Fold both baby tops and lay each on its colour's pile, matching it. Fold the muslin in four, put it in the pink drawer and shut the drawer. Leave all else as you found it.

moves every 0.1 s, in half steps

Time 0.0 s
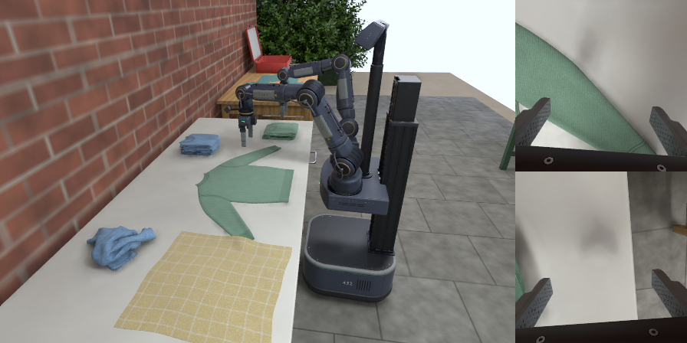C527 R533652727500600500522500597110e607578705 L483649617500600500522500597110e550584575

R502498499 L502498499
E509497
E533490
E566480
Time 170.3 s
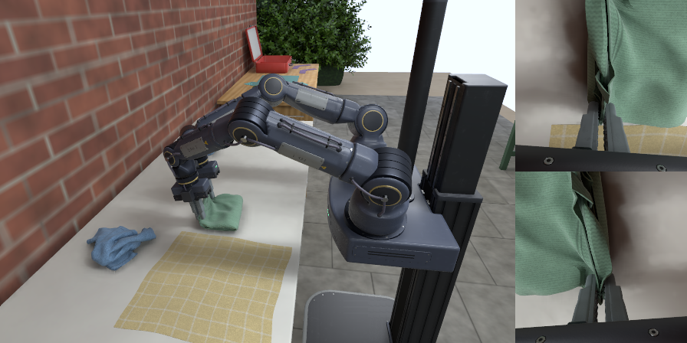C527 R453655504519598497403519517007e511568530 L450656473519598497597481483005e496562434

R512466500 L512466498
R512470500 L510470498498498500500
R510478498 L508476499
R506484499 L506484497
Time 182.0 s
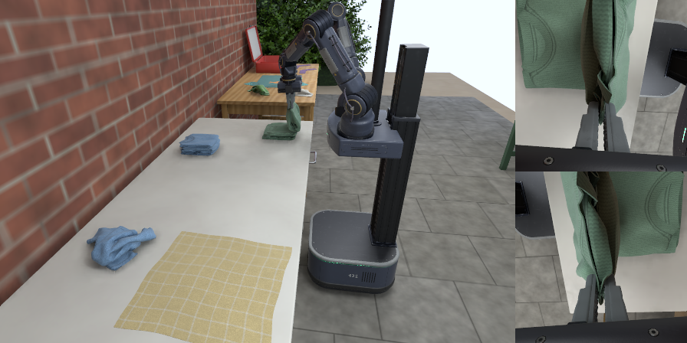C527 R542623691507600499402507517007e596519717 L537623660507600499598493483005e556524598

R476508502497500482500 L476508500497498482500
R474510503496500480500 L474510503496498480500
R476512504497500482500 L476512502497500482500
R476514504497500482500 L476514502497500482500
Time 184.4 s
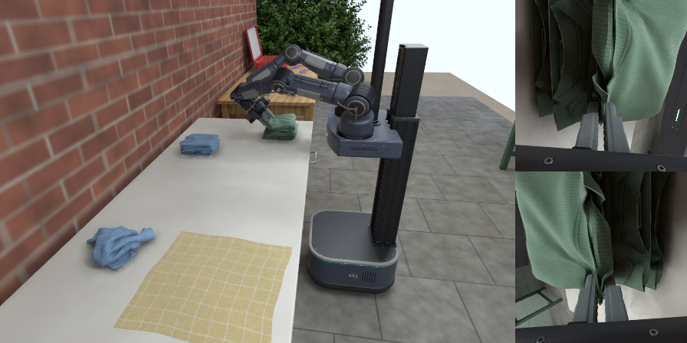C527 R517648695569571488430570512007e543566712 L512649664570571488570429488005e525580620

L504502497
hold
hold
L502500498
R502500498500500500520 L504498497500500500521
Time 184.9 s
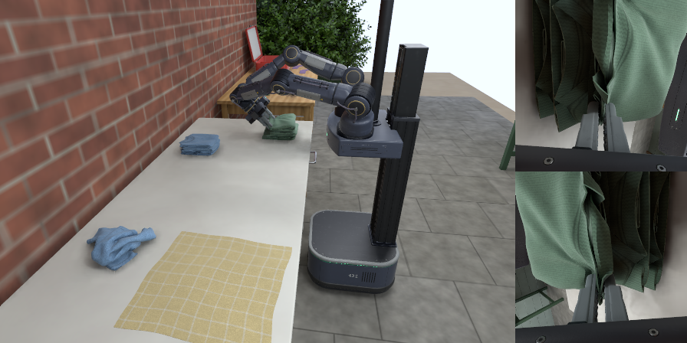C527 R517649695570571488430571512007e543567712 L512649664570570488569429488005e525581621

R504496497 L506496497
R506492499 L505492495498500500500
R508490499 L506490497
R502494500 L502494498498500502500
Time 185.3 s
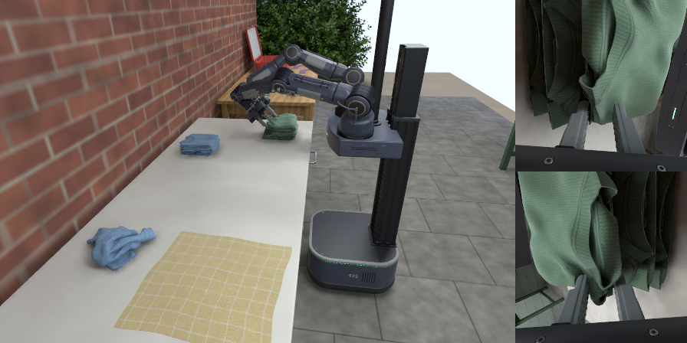C527 R518648695570570488431571512027e544566713 L513647664570570488569429488026e526579620

R494494499501500506500 L494498499501500506500
R486496501502500512500 L486498501502500512500
R474498503504500520500 L474500503504500520500
R464502504505500526500 L465502506505500526500
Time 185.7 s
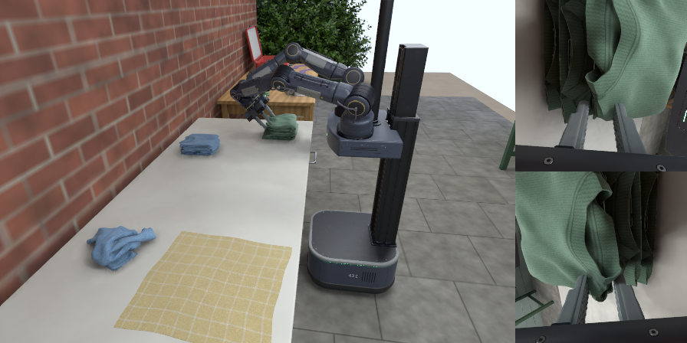C527 R513647696562578489424563513027e545563713 L509647664562577489576437487026e526577620

R456504506505500530500 L457502508505500530500
R453502508506500531500 L451500509506500533500
R453496508506500531500 L452496507506500531500
R457484508505500530500 L456484506505500530500
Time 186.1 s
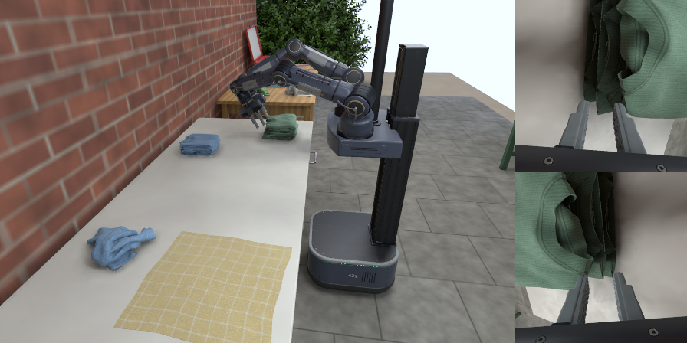C527 R503647698544590492412544515027e547559713 L498647666544590492588456485026e527571620

R462466505505500530500 L465466506505500530500
R470446503505500530500 L470448505505500530500
R478430502505500530500 L478430502505500528500
R486428502505502526500 L486428499505500526500
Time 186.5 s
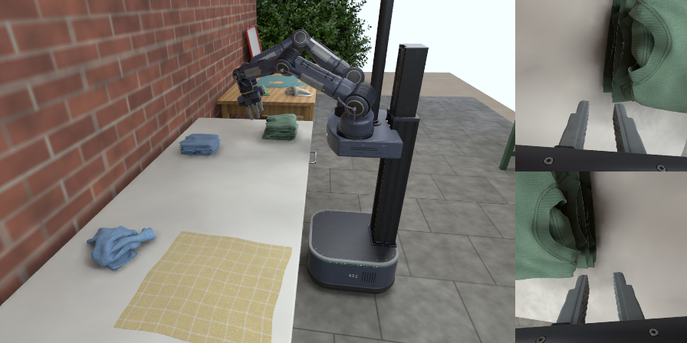C527 R497636699524597496404524516027e553548713 L492635667524597495596475484026e531559617

R497442507505506515500 L491442485503494518500
R506454511504512509500 L495454472502488512500
R512454520506518509500 L492452457500480510500
R515446526506524511500 L493446448498476513500
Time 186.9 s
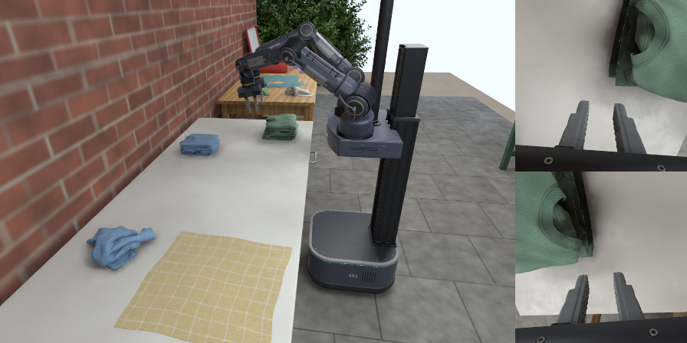C527 R498625702515599497405515527027e561539714 L490625661515599498599485494026e535547610

R520446531506526513500 L491446441499474514500
R522454533506528513500 L493456440499474514500
R525464536504530511500 L493464440500470510500
R527472536503530508500 L495472440499468508500
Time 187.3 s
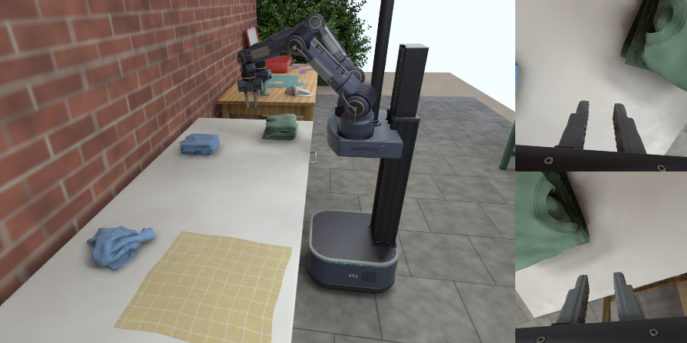C527 R503616710505600499412505547027e572531716 L488616648506600499599494515026e542536600

R529478539503532506500 L498476441499468506500
R531482539503530506500 L500480445499470506500
R531486539501528506500 L501486449499472506500
R528490532501524504500 L501492459501478504500
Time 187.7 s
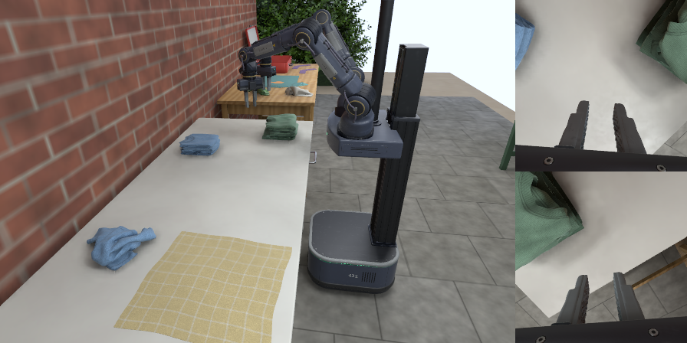C527 R508613718501600499424501565027e580526718 L488613637501600499593499536026e547530593

R523494524500518502500 L501494469501482504500
R515496516502510502500 L502496479500488502500
R508498509502506502500 L502498489
R504498501500502500500 L501498496
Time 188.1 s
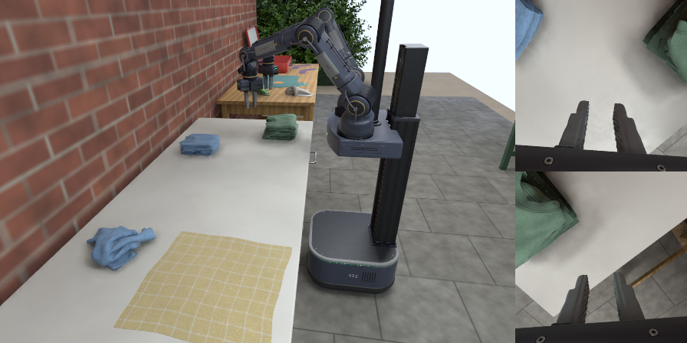C527 R511612721500600500429500571027e584524719 L488612634500600500590500543026e549529590

hold
hold
B500501500
B500506500
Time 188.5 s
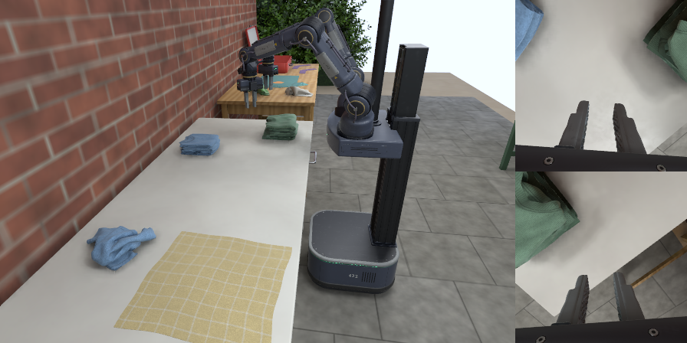C527 R511612721500600500429500570027e584524719 L488612634500600500591500542026e549529590

B500515500
B500526500
B500536501
B500545501
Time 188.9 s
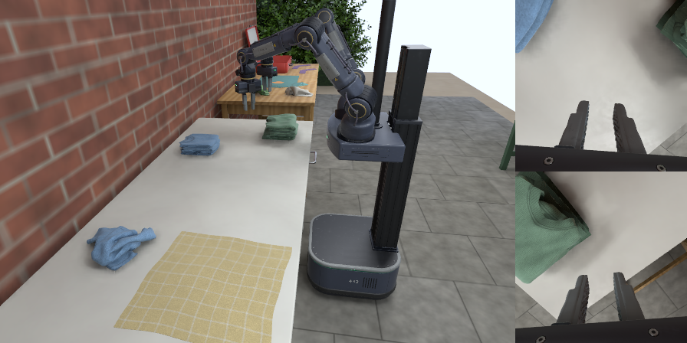C527 R509613711500600500429500570027e582524709 L486612624500600500591500542026e547529580

B500551500
B500558500
B500562501
B500567501
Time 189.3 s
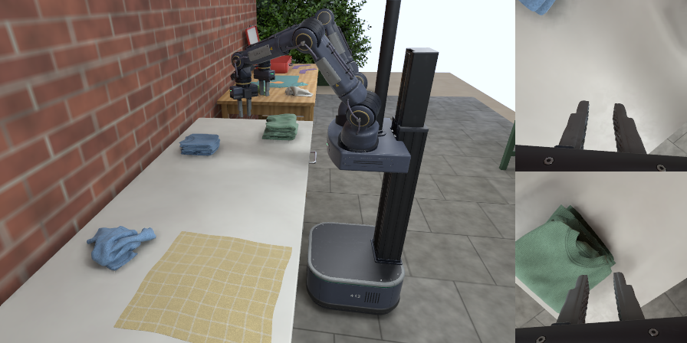C527 R504613684500600500429500570027e578524686 L482612597500600500590500543026e543529557

B500570501
B500570501
B500570501
B500566501
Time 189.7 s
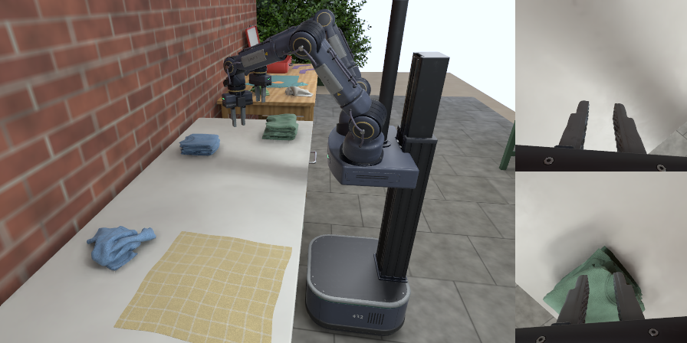C527 R499612654500600500428500570027e573524656 L477612566500600500590500543026e538529527

B500562501
B500557501
B500553501
B500544500
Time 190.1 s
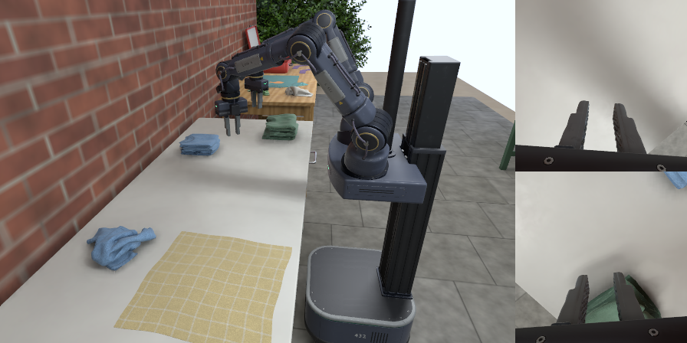C527 R495612630500600500428500570027e568524631 L473612542500600500590500543026e534529502

B500535500
B500526500
B500516501
B500507500
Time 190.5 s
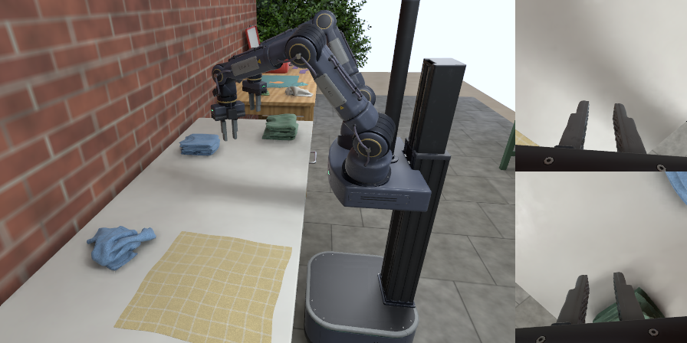C527 R493612620500600500428500570027e567524620 L471612533500600500590499543026e532529490

B500506500
B501514500
B502525500
B503536500
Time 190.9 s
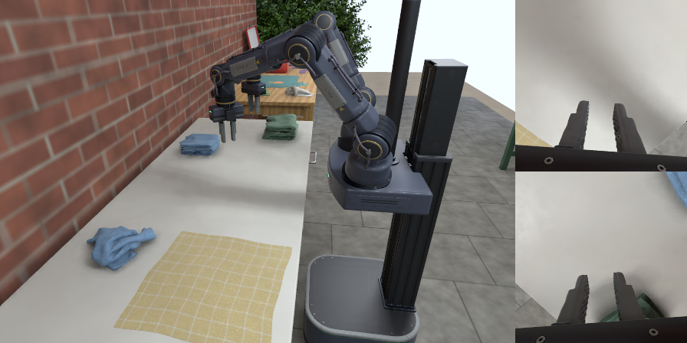C527 R492613614500600500428500570027e565524614 L470612526500600500590500543026e531529485

L501500492 B503544500
B504552499
B505557499
B505563500
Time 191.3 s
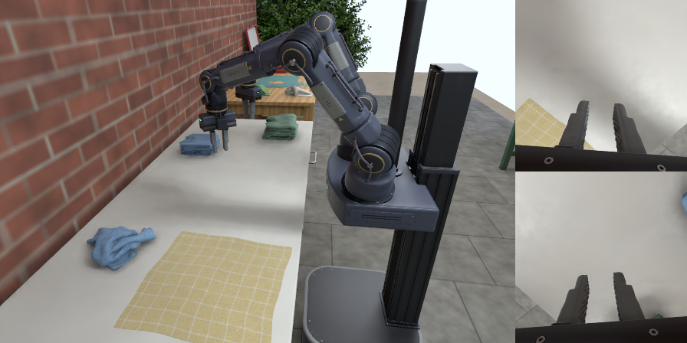C527 R487612595500600500428500570027e560524593 L465612507500600500590500543026e526529464

B505567500
B506570500
B506569500
B505569499
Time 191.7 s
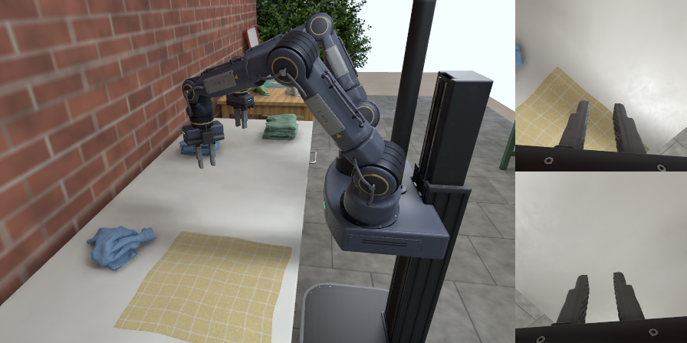C527 R479612562500600500428500570027e553524564 L457612475500600500590500543026e519529435

B505564499
B505561500
B504554500
B503547500
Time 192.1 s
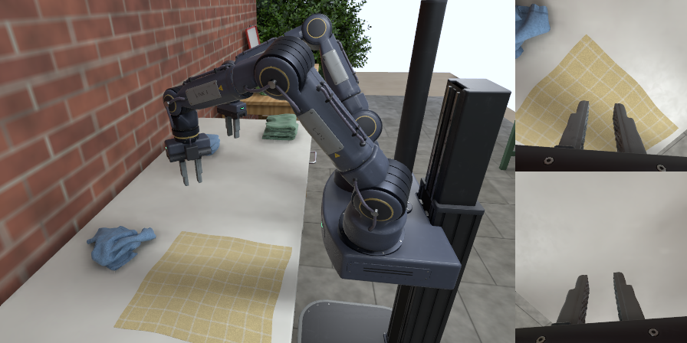C527 R473612538500600500429500570027e547524539 L451612450501600500590500543026e513529410

B503538500
B503530500
B502519500
B501509500
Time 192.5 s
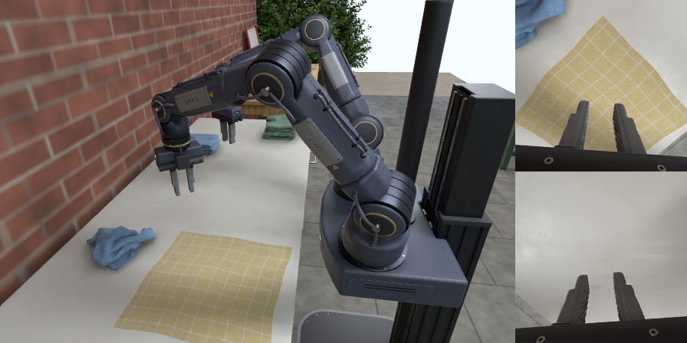C527 R470612527500600500428500570027e544524526 L448612439501600500590499543026e509529397

hold
hold
R495500493500500500540 L494502501500494500540
R484500480500500502540 L484504499500486502540
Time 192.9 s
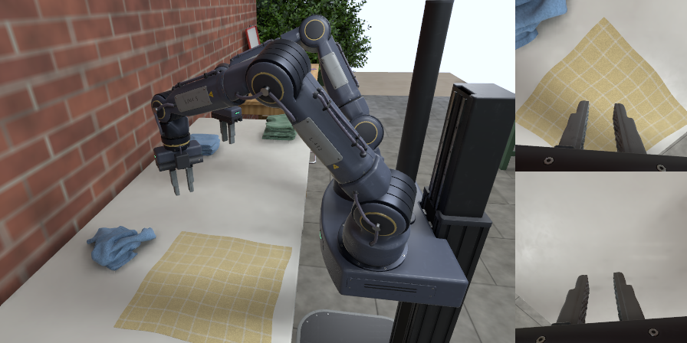C527 R470613527500600500429500570027e543525526 L448612440500600500590500544026e509529397

R475502472500500502540 L476508500502478502540
R468504469501500504540 L472508503502472502540
R468504469501500504540 L468510502502470502540
R468504467501500504529 L468508504503470504540
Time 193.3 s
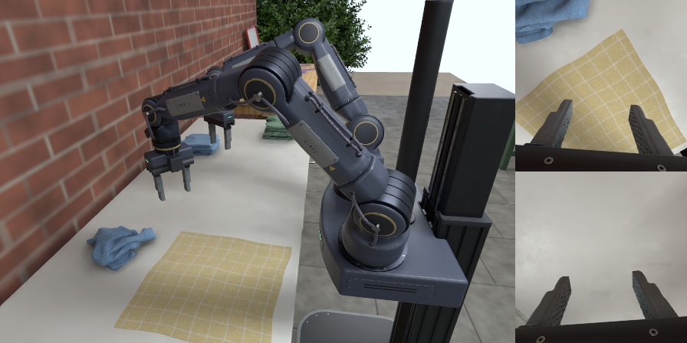C527 R463614520498600500429498570075e538526524 L441615441499600501578500562069e506532400

R468504467 L468510504501470504528
R468504467500500502500 L468510504501470504500
R466502467501500504500 L468510504503470504500
R468502467 L468508502503472504500
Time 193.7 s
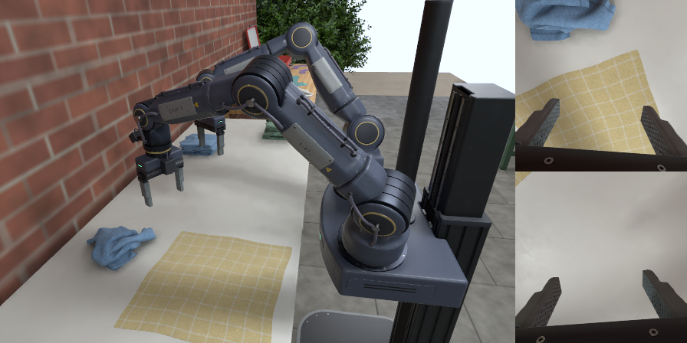C527 R456615514496600500429497570090e532529521 L434617442497600502564501577090e502536403

R468504467501500504500 L468508502503472504500
R468504467 L468510504502470502500
R468504469501502504500 L468510502500470502500
R468504467 L468508502501470504500
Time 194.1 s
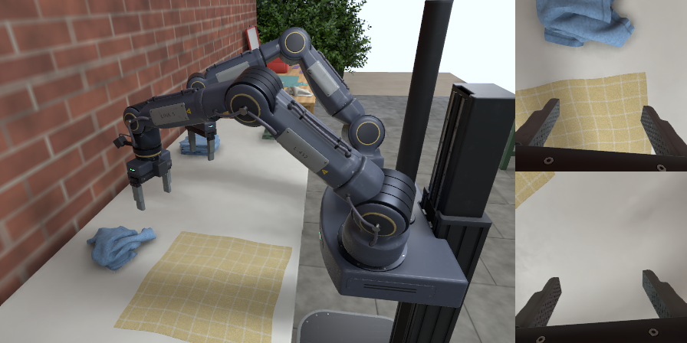C527 R448616507494600501429495570090e527532517 L426619442495600502544501590090e498541407

R468504467501500504500 L468508504503472504500
R468504467 L468508504503472504500
R471502471 L472508501500474502500
R475502476500500502500 L476508502500476502500
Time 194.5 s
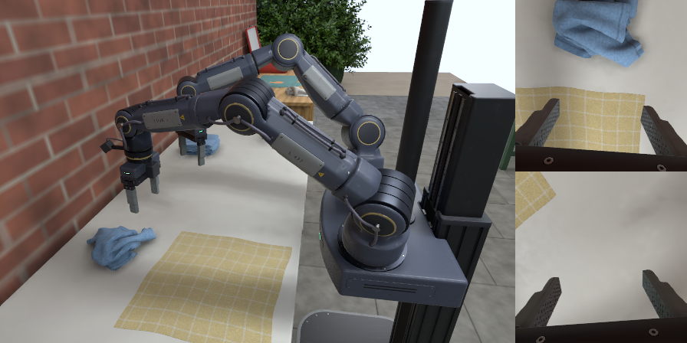C527 R441617500493600501429494570090e521536513 L419621443493600501525501597090e495546410

R482500481501500504500 L484506501500482502500
R489500486 L490502500502488502500
R495500493
L500500500
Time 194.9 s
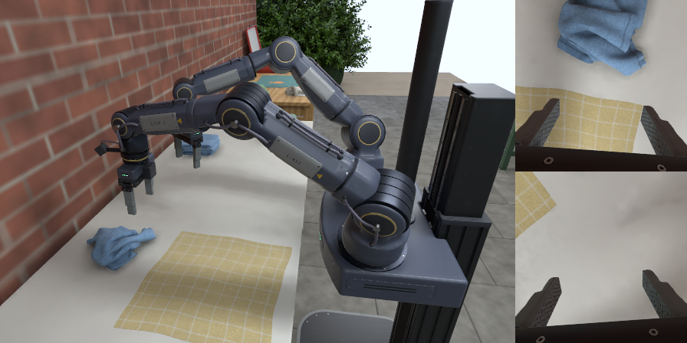C527 R439617498491600502429493570090e519537510 L417622443492600502517500599090e493549412

hold
L502498500
hold
hold
L500498500498508502460
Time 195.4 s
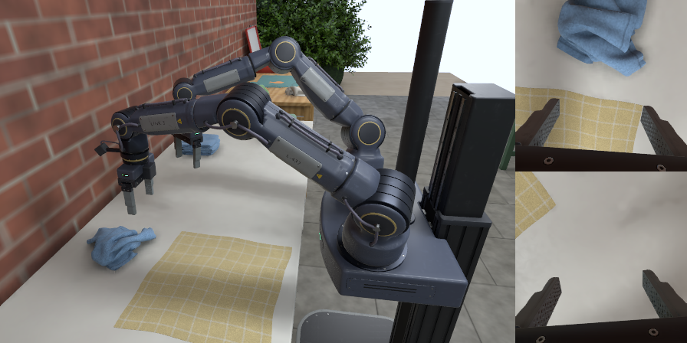C527 R439617498491600501429493570090e519537511 L417622443492600502518500598090e493549412

L498498500496516503460
L496500503494526503460
L496500503495532505500
L496500503495536505500
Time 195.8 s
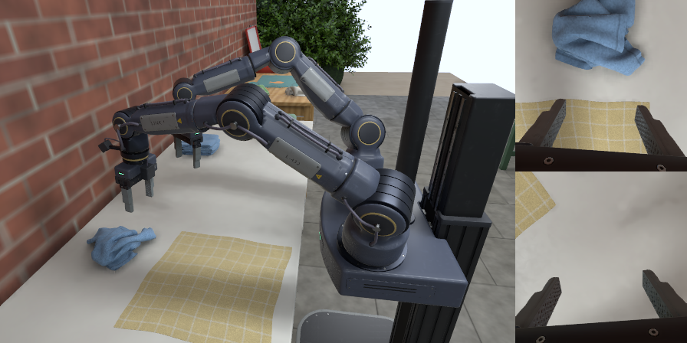C527 R439617498491600501429493570090e519537511 L415622444489599500537504593069e493550412

L494500503495536505460
L494502503495536505472
L494502503495536505500
L494500503493536505500
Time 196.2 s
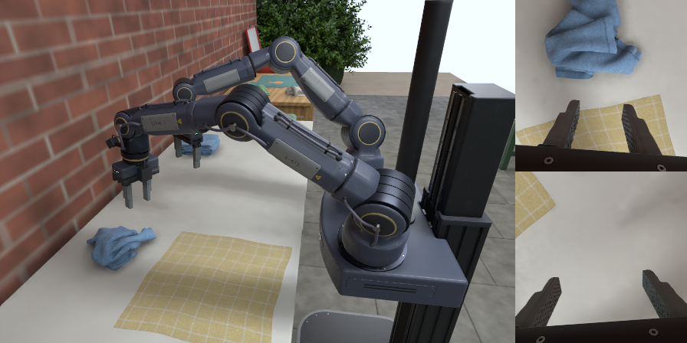C527 R439617498491600501429493570090e519537511 L414623444486599499560509579039e493550412

L494502503494534503500
L497502505494534503500
L496502503495536505500
L495502505495536505500
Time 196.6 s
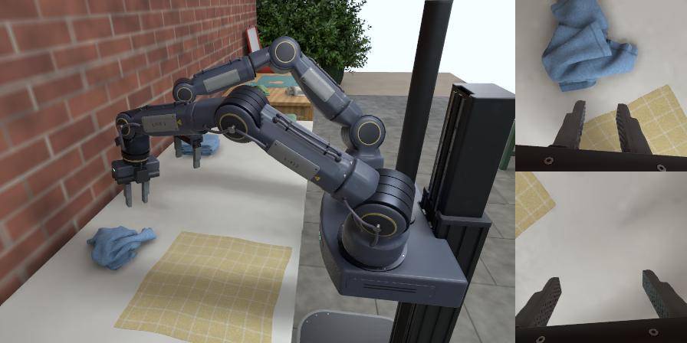C527 R439617498491600501429493570090e519537511 L412624445483598499579514560034e492551412

L494502503495536505500
L495504505495534505500
L495502505495536505500
L495504505493536505500
